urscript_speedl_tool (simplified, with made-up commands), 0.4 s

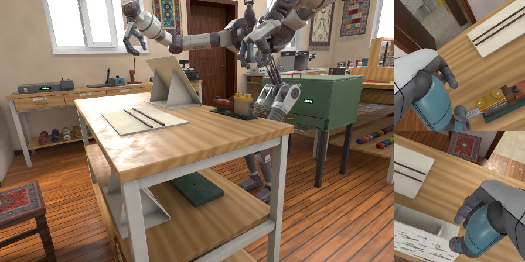R -342 -108 1436, 55 83 2, -75 50 -44, 30, tips 22 33 154, 30 83 155, 6 83 155. L 214 21 854, 1 100 0, 85 -1 52, 23, tips 24 -27 133, 25 -88 135, 9 -54 93. Camera 1034, -1 29 96, 100 4 0

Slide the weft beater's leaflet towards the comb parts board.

halt
